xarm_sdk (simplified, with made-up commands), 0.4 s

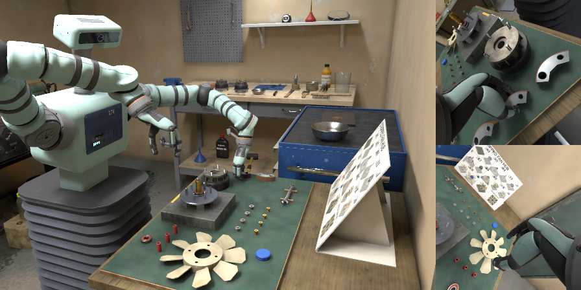R 428 -166 275, 0 0 -100, 100 0 0, 31, tips 12 9 104, 13 69 105, 5 37 62. L 472 293 29, 0 34 -94, 1 94 34, 21, tips 13 -23 105, 20 -56 105, 5 -56 105. Base. Camera 885 -912 583, -37 87 -32, 93 37 -4
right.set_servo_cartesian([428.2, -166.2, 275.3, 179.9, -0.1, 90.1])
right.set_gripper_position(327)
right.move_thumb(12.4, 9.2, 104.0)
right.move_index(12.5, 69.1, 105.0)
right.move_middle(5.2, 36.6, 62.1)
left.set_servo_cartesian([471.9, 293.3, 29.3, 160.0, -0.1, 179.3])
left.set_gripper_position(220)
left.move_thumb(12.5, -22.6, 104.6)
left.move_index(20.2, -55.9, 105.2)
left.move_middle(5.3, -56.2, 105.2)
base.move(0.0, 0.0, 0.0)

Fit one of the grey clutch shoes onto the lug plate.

right.set_servo_cartesian([428.3, -165.9, 275.3, 179.9, -0.2, 90.1])
right.set_gripper_position(325)
right.move_thumb(12.5, 9.1, 104.0)
right.move_index(12.6, 68.4, 105.0)
left.set_servo_cartesian([471.6, 293.2, 39.8, 159.9, -0.1, 179.3])
left.set_gripper_position(13)
left.move_thumb(15.3, -48.8, 94.5)
left.move_index(18.1, -43.0, 101.1)
left.move_middle(4.4, -43.7, 99.8)
